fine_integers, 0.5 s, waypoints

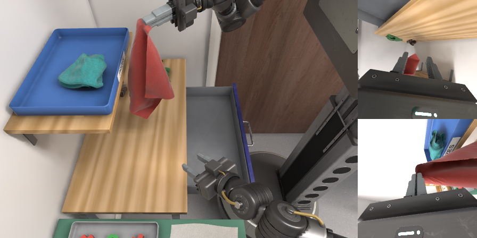R 569 -14 1254, 82 56 -13, -2 -20 -98, 2. L 456 192 929, 60 -67 -44, 77 64 7, 47. Base. Camera 477 516 1557, 3 -61 -79, -100 -2 -2
56938,-1449,125412,-16297,6995,-8348,228,45638,19210,92932,9120,18425,-4789,4732,0,0,0

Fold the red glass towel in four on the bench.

54929,2805,123972,-17258,3727,-6249,0,45213,20190,92830,10289,17100,-6303,4732,-5,0,0
